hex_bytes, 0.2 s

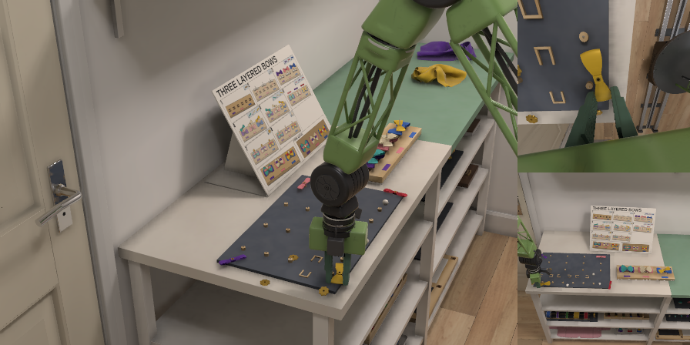R 133 902 1277, 0 100 -1, 97 0 -25, 24. Base. Camera 910, -1 45 89, 100 3 0

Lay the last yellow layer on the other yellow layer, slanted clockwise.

8008027A5800800800FFF800800800
